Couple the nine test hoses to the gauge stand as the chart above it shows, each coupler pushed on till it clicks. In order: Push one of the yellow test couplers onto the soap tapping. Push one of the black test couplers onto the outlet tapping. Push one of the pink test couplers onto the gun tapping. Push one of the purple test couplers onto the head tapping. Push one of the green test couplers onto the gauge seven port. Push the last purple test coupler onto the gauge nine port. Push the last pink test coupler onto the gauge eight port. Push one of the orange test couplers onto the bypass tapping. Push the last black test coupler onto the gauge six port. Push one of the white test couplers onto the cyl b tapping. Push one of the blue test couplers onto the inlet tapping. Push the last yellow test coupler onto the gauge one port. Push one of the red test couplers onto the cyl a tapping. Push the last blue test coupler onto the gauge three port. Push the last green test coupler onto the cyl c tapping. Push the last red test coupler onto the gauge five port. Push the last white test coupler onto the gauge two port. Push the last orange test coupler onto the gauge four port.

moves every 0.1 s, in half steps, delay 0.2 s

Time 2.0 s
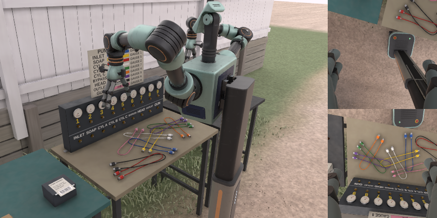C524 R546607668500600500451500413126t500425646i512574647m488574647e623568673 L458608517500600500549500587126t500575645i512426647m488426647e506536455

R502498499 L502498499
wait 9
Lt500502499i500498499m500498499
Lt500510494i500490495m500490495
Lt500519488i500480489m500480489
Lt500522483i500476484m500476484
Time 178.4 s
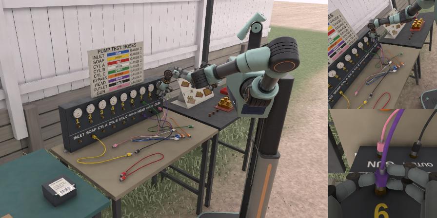C524 R503702754476595519439500420013t500483629i512514631m488512630e593651719 L542603572498534594591540488126t500602626i512397629m488397629e605549481

R486498514t500514492i500487493m500489494
R484498515t500515491i500486492m500488493
R484498515t500515492
R486498511
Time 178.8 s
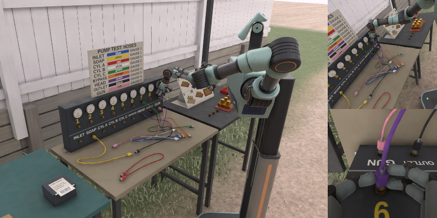C524 R502702755476595518439500420013t500483628i512514631m488512630e590652718 L542603571498534594591540488126t500602626i512397629m488397629e605549481

R487496510t500514493
R492496506
R497496502
R503496498
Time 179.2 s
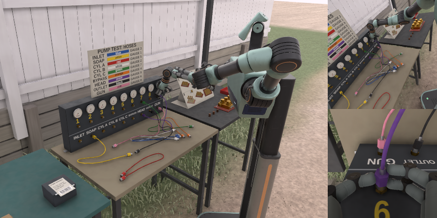C524 R501702756476595518439500420013t500483628i512514631m488512630e588652717 L543603571498534594591540488126t500602626i512397629m488397629e605549481

R506496495
R505496493
R505496493
Rt500513494i500487494m500488494
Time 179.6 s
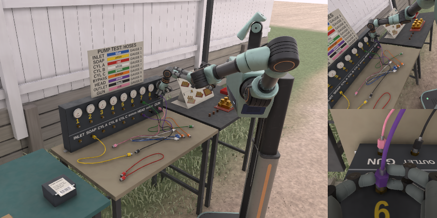C524 R501702755476595519440500420013t500483628i512514631m488512630e591651718 L541603572498534594591539488126t500602626i512397629m488397629e605548481

Rt500514492i500486493m500487493
R503496498
R503496498
hold
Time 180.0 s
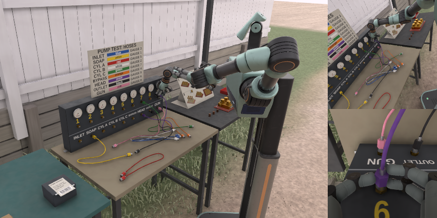C524 R502702755476595519440500420013t500483628i512514631m488512631e591651719 L541603572498534594591539488126t500602626i512397629m488397629e605549481

hold
R503496498
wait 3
Rt500514493i500487493m500488493
Rt500507497i500493497m500494497
Rt500499500i500499500m500499500
Rt500498500i500501500m500502500
Rt500498500i500502500m500503500
Rt500497500i500504499m500504500
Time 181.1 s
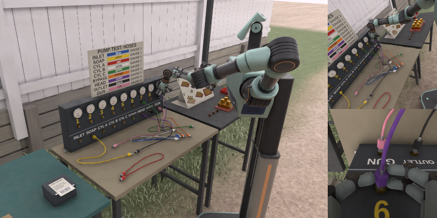C524 R502702755476595518440500420015t500482629i512515632m488513631e591651718 L542603572498534594591540488126t500602626i512397629m488397629e605549481

Rt500493501i500508498m500509499
Rt500495500i500506498m500507499
Rt500499500i500504499
Ri500501500
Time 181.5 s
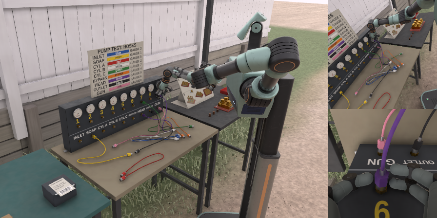C524 R502702755476595518439500420026t500476629i512520631m488519631e591651718 L542603572498534594591540488126t500602626i512397629m488397629e605549481

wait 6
R503498498
hold
hold
R505494496
R516484488
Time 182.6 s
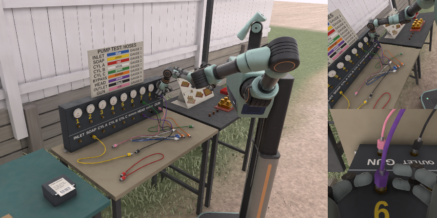C524 R502702755476595519440500420029t500477629i512522631m488522630e591651718 L542603572498534594591540488126t500602626i512397629m488397629e605549481

R524468473500498500500
R523450449500488500500
R514440425497476500500
R496458401497460500500
